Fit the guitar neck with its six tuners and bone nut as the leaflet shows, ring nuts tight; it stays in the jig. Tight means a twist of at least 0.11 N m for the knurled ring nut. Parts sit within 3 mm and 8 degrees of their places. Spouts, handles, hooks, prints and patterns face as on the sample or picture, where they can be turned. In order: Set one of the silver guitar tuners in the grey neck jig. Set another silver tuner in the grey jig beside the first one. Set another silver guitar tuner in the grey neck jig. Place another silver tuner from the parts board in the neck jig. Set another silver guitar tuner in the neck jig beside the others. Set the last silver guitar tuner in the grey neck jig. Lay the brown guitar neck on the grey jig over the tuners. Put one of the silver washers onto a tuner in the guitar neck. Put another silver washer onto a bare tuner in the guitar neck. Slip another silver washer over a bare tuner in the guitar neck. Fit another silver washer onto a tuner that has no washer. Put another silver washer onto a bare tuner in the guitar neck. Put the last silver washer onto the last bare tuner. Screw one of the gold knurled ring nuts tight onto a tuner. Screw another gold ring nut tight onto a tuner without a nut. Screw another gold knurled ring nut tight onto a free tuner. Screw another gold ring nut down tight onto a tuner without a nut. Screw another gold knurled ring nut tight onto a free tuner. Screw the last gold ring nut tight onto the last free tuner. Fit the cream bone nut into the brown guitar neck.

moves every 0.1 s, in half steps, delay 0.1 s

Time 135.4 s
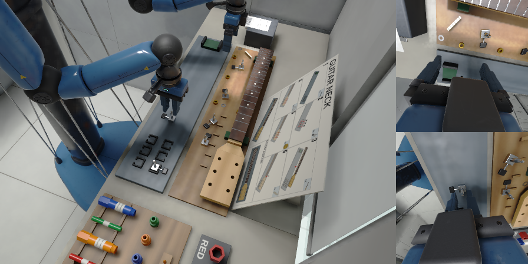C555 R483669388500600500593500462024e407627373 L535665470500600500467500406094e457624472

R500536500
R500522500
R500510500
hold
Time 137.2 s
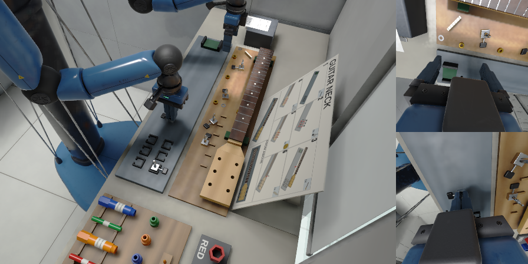C555 R483675388500600500592500461006e406627373 L535665470500600500467500406094e457624472

R478442464
R466456439500498500500
R455474420
R450488409500498500500
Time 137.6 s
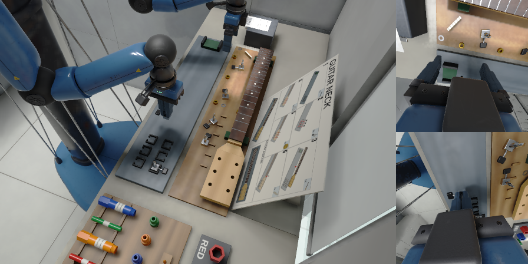C555 R479664380500600500592500462006e403628372 L535665470500600500467500406094e457624472

R447498403498496501500
R446502401498496501500
R450506409
R459520429498498501500
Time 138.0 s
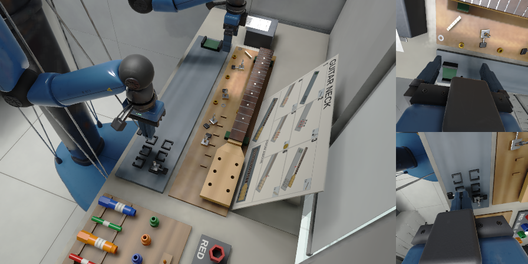C555 R468662359500600501593500464006e393628371 L535665470500600500467500406094e457624472

R475534452
R488538475
R497534493
R500520500
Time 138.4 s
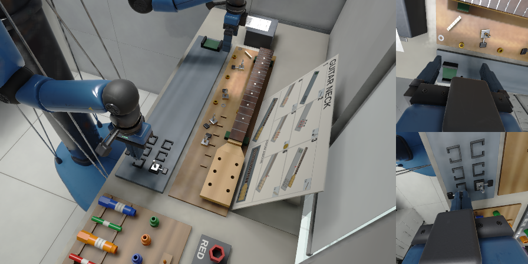C555 R462669348500600500594500465006e388628373 L535665470500600500467500406094e457624472

R498506501
R498500501
hold
hold
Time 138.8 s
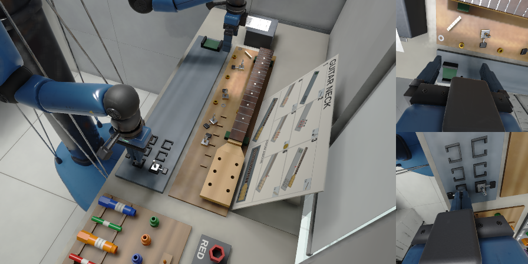C555 R462671348500600500594500465006e387628374 L535665470500600500467500406094e457624472

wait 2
R500504500505498502500
R498510501511498504500
R497512499512498506500
R499510498509500505500
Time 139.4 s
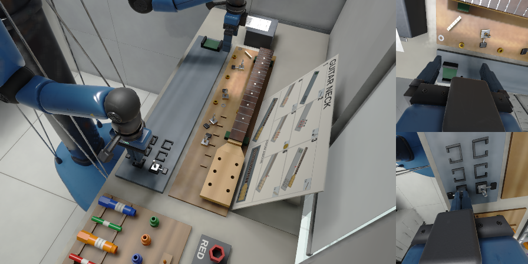C555 R461672348498600504594503466006e389628373 L535665470500600500467500406094e457624472

R502506499504500503500
R500504500
R499504498
R500502496
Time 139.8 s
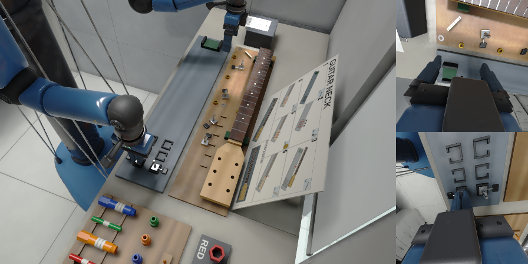C555 R462674347496600508594506466006e391628373 L535665470500600500467500406094e457624472

hold
R502500499496500497500
R500502500492500497500
R500504500491500495500
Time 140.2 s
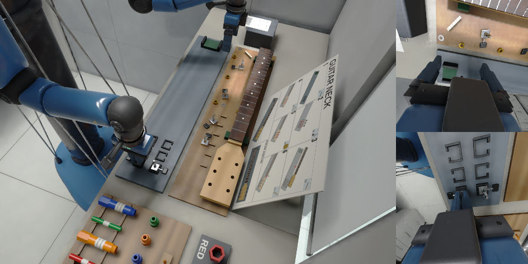C555 R462675347497600507594505466006e390628373 L535665470500600500467500406094e457624472

R499506503491500495500
R499506503492500497500
R498506501
R500504500
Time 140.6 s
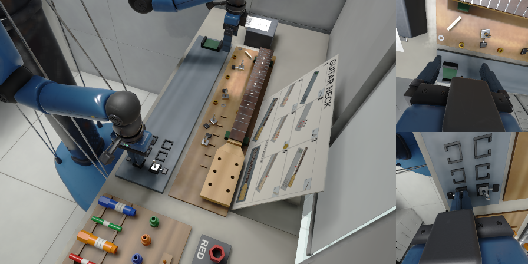C555 R461676347499600500594501466006e387628374 L535665470500600500467500406094e457624472

hold
hold
R500500500500500500518
hold
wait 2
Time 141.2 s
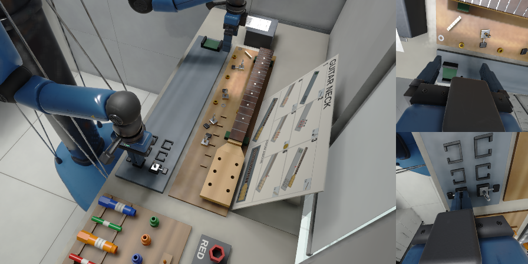C555 R461676347500600500594500466006e387628374 L535665470500600500467500406094e457624472

hold
hold
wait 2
R500484500
R501468502
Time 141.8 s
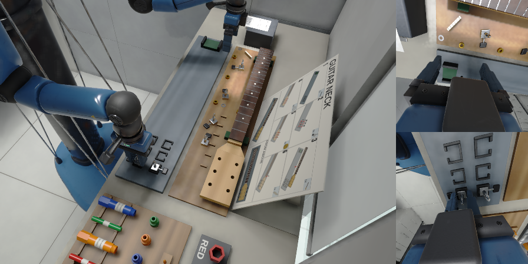C555 R461676347500600500594500466024e387628374 L535665470500600500467500406094e457624472

R505458502500504500500
R513456505500512500500
R536470514500534500500
R560486524500558500500
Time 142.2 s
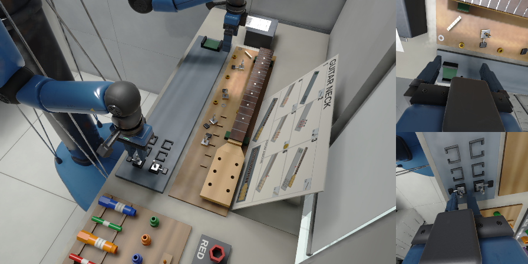C555 R463668348500600500593500462024e389628373 L535665470500600500467500406094e457624472

R579496531502574499500
R589498533502584499500
R594498535500588500500
R592500536500588500500
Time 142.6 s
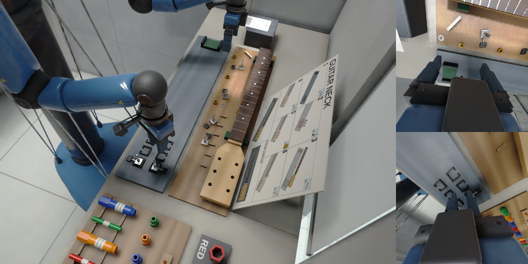C555 R479666354500600500560500420024e403628369 L535665470500600500467500406094e457624472

R591500537502588499500
R590498535502586499500
R581498530499576498500
R566500526499564498500
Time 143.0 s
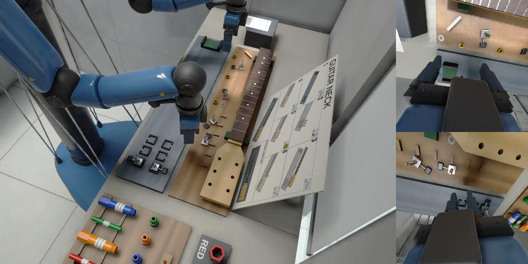C555 R500666362499600500498500400024e422624369 L535665470500600500467500406094e457624472

R541504516502542499500
R521506508502522499500
hold
hold
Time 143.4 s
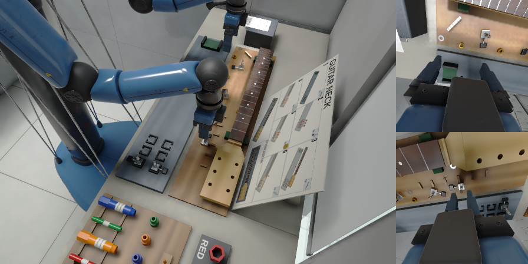C555 R510667366499600500464500407024e431621369 L535665470500600500467500406094e457624472

hold
hold
hold
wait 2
R500512500500502500500
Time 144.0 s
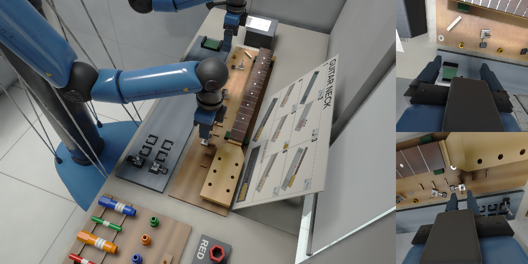C555 R510667366500600500464500407024e431621369 L535665470500600500467500406094e457624472

R500526500
R500538500
R500544500
R500536500
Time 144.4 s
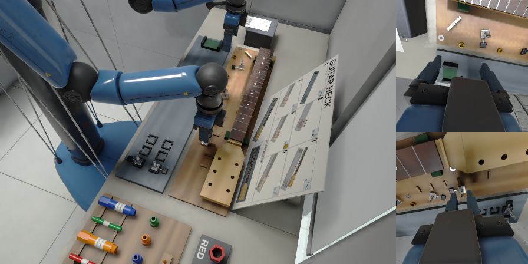C555 R510673366500600500463500407024e431621369 L535665470500600500467500406094e457624472

R500522500
R500510500
hold
hold
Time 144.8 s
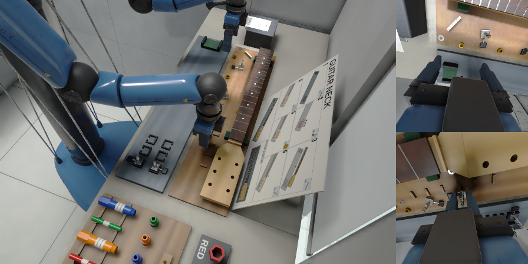C555 R510678366500600500463500407024e431621369 L535665470500600500467500406094e457624472

R500498500500500500476
hold
hold
hold
hold
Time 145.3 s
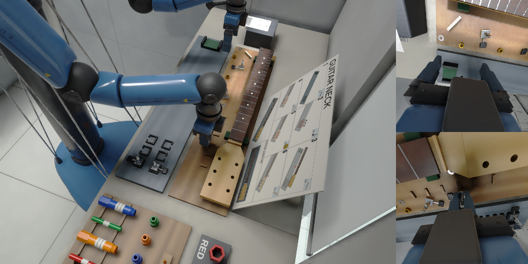C555 R510678366500600500463500407007e431621369 L535665470500600500467500406094e457624472

hold
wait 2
R498480501
R497460499500504500500
R484442494500520500500
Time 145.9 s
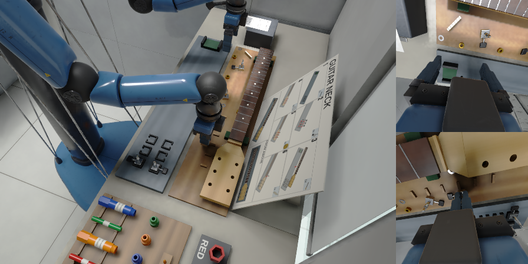C555 R510677366500600500463500407006e431621369 L535665470500600500467500406094e457624472

R470434488500540500500
R448450480500568500500
R432472473500590500500
R425488469501598502500
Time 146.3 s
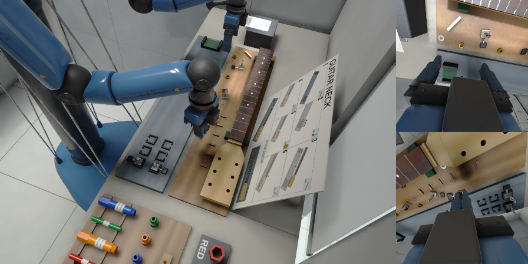C555 R504664364501600500436501423006e426623369 L535665470500600500467500406094e457624472

R425496469501598502500
R426500471498598501500
R429504472498596501500
R440518476501582502500
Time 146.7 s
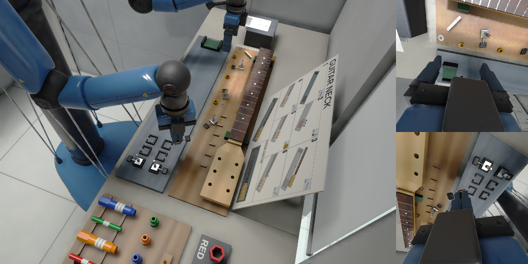C555 R487663357501600500401501487006e411627368 L535665470500600500467500406094e457624472

R454532482500562500500
R475536490500534500500
R494536496500512500500
R500522500
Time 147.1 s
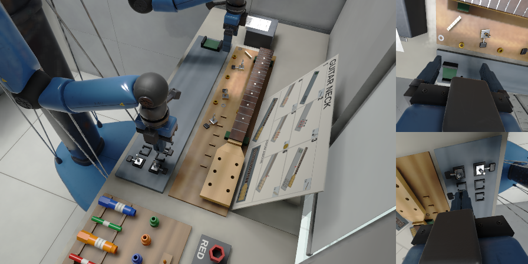C555 R477668353500600500406500534006e401628370 L535665470500600500467500406094e457624472

R501506502
hold
hold
hold
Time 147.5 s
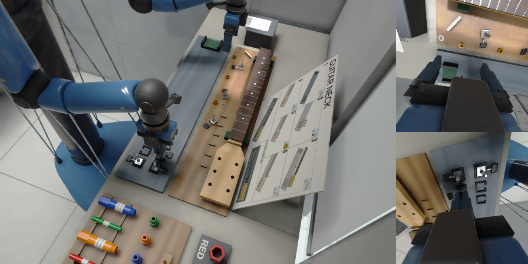C555 R477671353500600500406500535006e400628370 L535665470500600500467500406094e457624472

hold
hold
R500506500495500498500
R499510498489498496500
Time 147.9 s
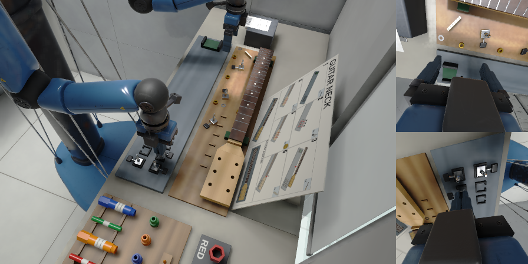C555 R477672353501600500406501535006e400628370 L535665470500600500467500406094e457624472

R499510498488498494500
R500508500491500495500
R500508500
R500506500
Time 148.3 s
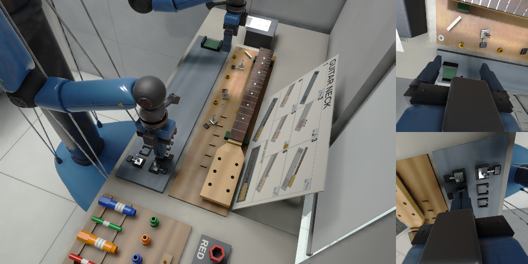C555 R477674353504600492406506534006e398628370 L535665470500600500467500406094e457624472

R499504503
R498500505
R497500504503500501500
R498502501
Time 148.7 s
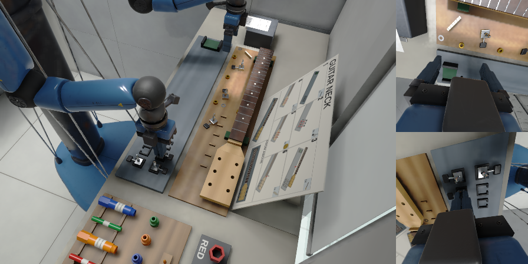C555 R477675353504600492406506534006e397628371 L535665470500600500467500406094e457624472

R500504500506500504500
R499504498509500505500
R499506498509500505500
R501506497508500503500
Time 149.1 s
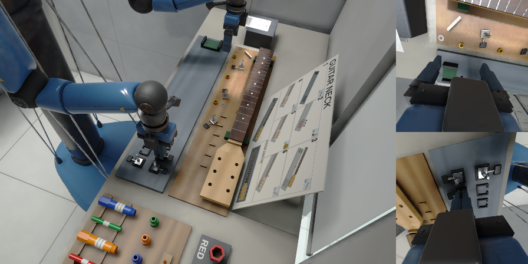C555 R477675353501600498406502535006e398628370 L535665470500600500467500406094e457624472

R499504498
R500502500
hold
R500500500
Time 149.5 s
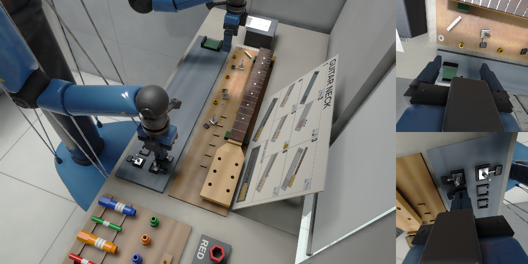C555 R477676353500600500406500535006e400628370 L535665470500600500467500406094e457624472

hold
hold
R500500500500500500518
hold
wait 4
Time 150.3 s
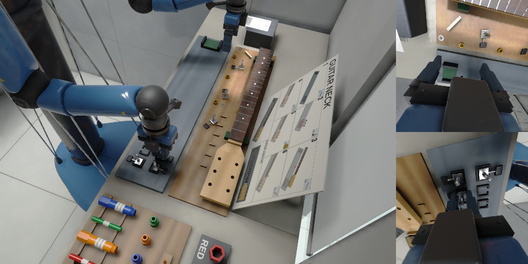C555 R477677353500600500406500535024e400628370 L535665470500600500467500406094e457624472

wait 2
R500480500
R501462502500498500500
R508454507500494500500
R518456516500486500500
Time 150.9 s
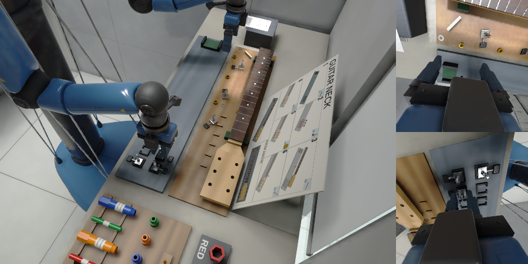C555 R477672353500600500406500534024e400628370 L535665470500600500467500406094e457624472

R544472537500468500500
R568490559500450500500
R583498571500438500500
R589500575500434500500
